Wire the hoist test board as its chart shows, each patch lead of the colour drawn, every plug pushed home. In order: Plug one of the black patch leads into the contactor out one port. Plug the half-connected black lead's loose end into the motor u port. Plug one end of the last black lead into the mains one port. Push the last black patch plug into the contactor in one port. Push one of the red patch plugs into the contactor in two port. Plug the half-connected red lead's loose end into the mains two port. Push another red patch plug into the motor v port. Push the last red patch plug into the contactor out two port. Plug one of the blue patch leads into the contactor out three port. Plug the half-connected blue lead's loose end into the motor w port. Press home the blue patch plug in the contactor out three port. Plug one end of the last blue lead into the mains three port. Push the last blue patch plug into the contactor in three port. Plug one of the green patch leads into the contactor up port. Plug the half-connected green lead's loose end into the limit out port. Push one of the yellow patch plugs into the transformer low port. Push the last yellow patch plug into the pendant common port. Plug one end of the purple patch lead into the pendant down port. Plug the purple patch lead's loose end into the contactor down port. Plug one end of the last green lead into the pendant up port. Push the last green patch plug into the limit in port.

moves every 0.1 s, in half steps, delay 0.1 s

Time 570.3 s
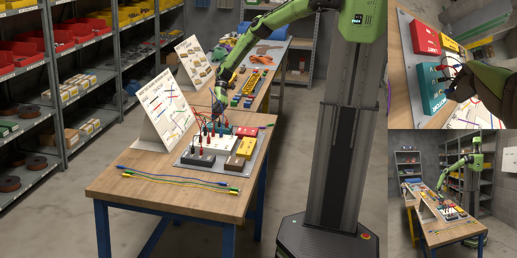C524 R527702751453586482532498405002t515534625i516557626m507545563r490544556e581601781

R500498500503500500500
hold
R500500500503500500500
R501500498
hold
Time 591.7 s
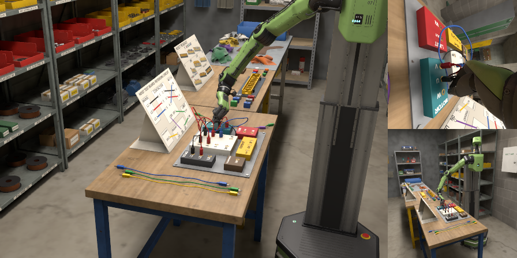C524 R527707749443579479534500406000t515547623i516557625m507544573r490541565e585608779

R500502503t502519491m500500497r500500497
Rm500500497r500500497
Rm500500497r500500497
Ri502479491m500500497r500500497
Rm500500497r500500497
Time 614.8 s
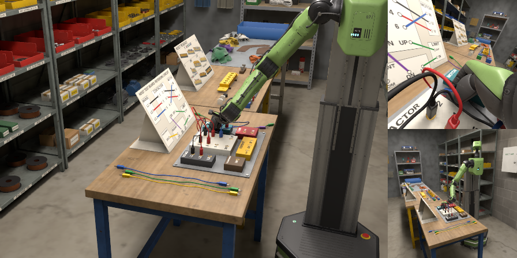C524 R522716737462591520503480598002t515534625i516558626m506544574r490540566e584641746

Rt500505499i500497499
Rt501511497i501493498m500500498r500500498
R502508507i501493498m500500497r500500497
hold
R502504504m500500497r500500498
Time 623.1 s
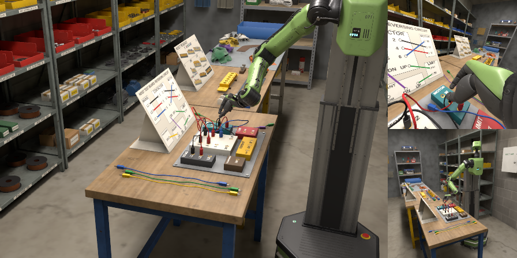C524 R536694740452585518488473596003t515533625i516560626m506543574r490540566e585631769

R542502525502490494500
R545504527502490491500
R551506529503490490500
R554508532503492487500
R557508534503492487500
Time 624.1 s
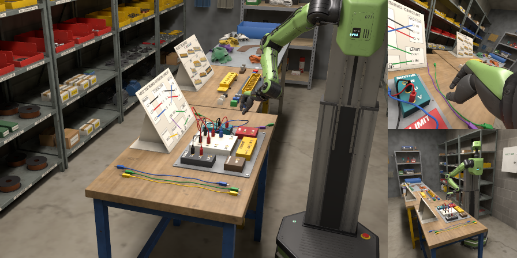C524 R565696758469594517468473591003t515533625i516560626m506543574r490540566e596621788

R567500547503498482500
R561500542505498484500
R552498535504498485500
R540498526503500490500
R529498518503500492500
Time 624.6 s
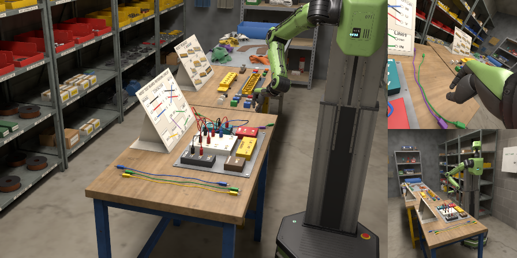C524 R580696769482596519463475590003t515533625i516560626m506543574r490540566e603615796

R515500509501500496500
hold
hold
hold
B503500497
B511500487
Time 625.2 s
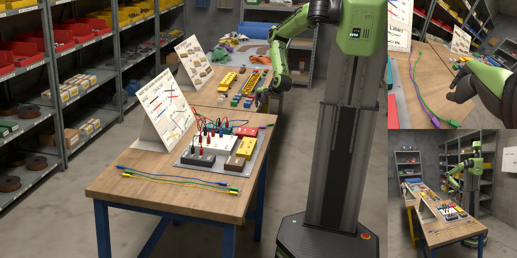C524 R582696770483597519463476590003t515533625i516560626m506543574r490540566e604615797

B523499473
R500500497 B535499458
B546498447
R499500497 B554497437
B561496429
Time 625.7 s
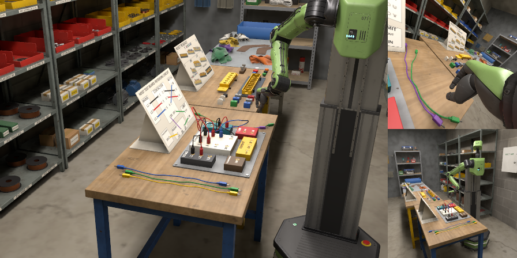C524 R582696768486597521475476594003t515533625i516560626m506543574r490540566e608614790

B564496425
R500500500 B565495424
B564495425
B560496431
B553497440
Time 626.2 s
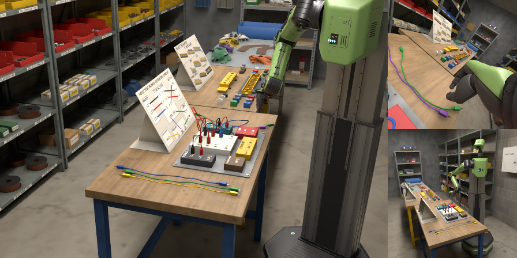C524 R581696763493597524502476597003t515533625i516560626m506543574r490540566e612614777

B544498450
R502500502 B535498461
B523499474
B510499489
R500500500
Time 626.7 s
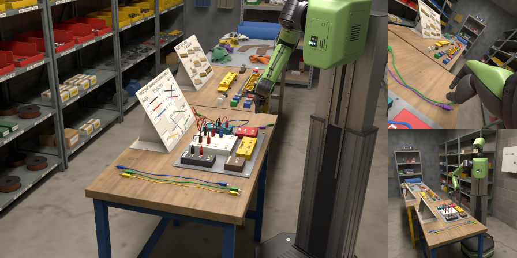C524 R578696760497597525516475596003t515533625i516560626m506543574r490540566e611614771

hold
hold
hold
hold
R500496500 B500500500
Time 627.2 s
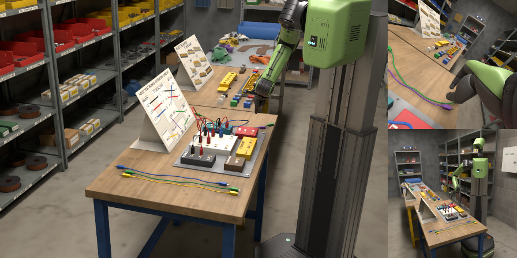C524 R578696760496597525516476596003t515533625i516560626m506543574r490540566e611615771

R502484500e500484500
R502466500e500468500
R500454500e500456500
R498452500e498452500
R498458500e500456498
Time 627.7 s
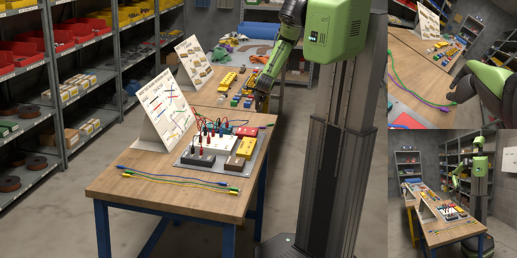C524 R579689760496597525516475596003t515533625i516560626m506543574r490540566e611606771

R500472500e500470498
hold
R500498500
hold
hold
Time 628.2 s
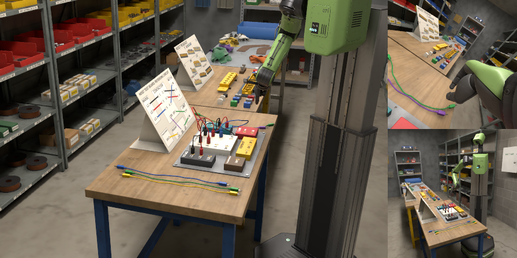C524 R578684760496597525516476596003t515533625i516560626m506543574r490540566e611602771

hold
R498500498
R496500498498498500500
R496498496
R494498495498498500500
R494500495
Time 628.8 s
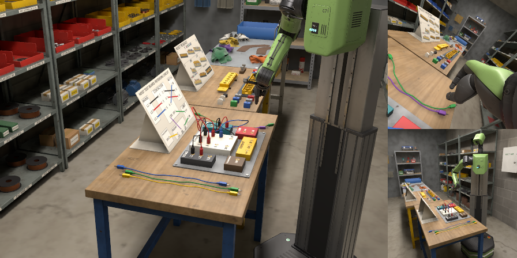C524 R578684759496597524515476596003t515533625i516560626m506543574r490540566e611602771

R494500495498498498500
hold
R496500498
R494500497498498500500
R489498493498496500500t500499500i500501500
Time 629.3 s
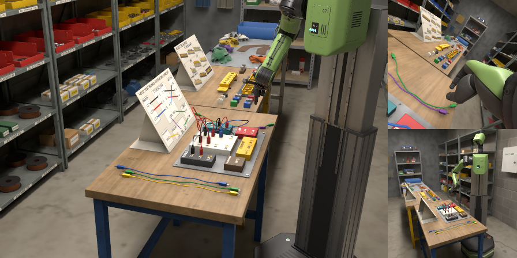C524 R577684758496597524513477596003t515533625i516560626m506543574r490540566e610603771

R481496488496492500500
R472494481496490500500
R464492476494488499500
R459490472494484501500
R455488469492482501500
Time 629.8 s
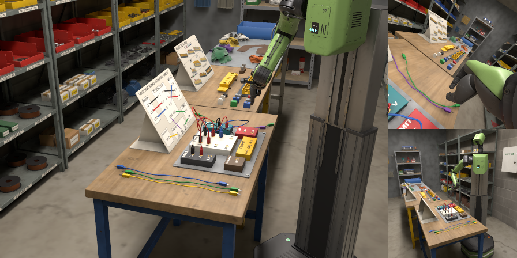C524 R570683754495598520505481598005t515532625i516561625m506543574r490540566e606604771

R453488467492482501500t500499500i500501500
R455496467492484499500
R459506472492486499500
R466518479492488499500
R474530483490492499500
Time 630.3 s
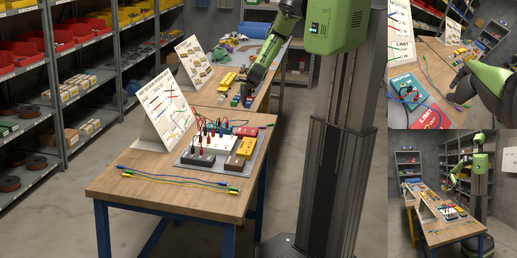C524 R558682746492599512490487599006t515532625i516561625m506543574r490540566e600606770

R483538488490496497500
R491538493492498497500
R496532498494500497500
R500526498496502498500
R500514498
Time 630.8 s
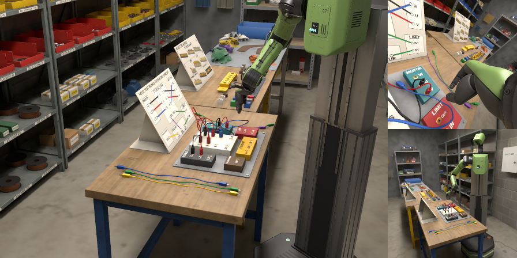C524 R555691743494600505487494599006t515531625i516561625m506543574r490540566e602611766

hold
R500500500
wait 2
R500502500
R498506500
R496508502
R496510502498500500500
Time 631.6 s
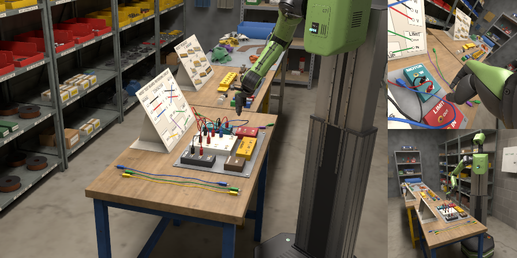C524 R555693743495600505488495599006t515531625i516561625m506543574r490540566e602612765

R498512500
R498514500
R498514502
R496514502500500498500
R496516502498500498500
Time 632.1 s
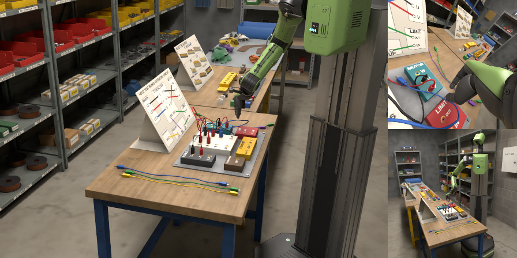C524 R554697744495600503488496599006t515531625i516561625m506543574r490540566e602614764

R496518500
R498518500498502500500
R498518502498502498500
R496518502
R496518500
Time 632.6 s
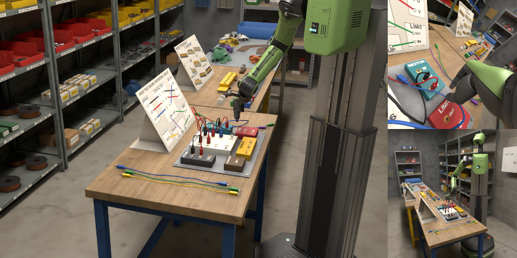C524 R553702744497600502489497599006t515531625i516561625m506543574r490540566e602617762

R496518500498500498500
R498518502
R498516502498502500500
R498514500498502500500
R498514500
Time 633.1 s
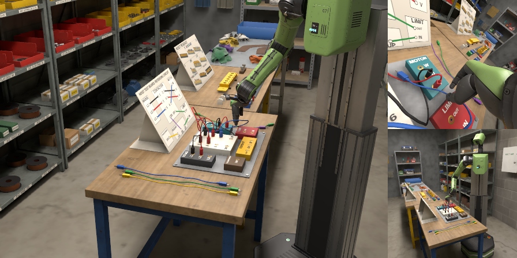C524 R552706744498600501489499599006t515531625i516561625m506543574r490540566e603619760

R498512500
R498510500498500498500
R500510500
R500510500
R500508500
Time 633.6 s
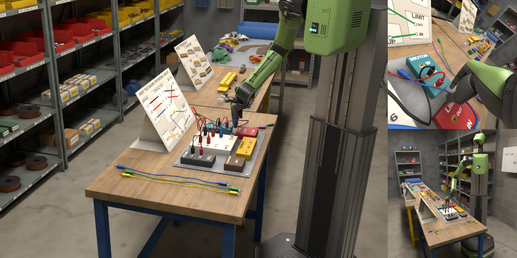C524 R552709744499600500489500599006t515531625i516561625m506543574r490540566e603621758

R500506500
R500506500
R500506500
R500504500500500500500
R500502500
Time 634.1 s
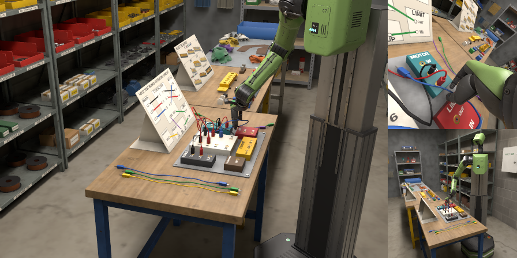C524 R552711744499600499490501599006t515531625i516561625m506543574r490540566e603622757

R500502500
Rt500506500i500496500
Ri500495500
Rt500506500i500495500
Rt500506500i500495500
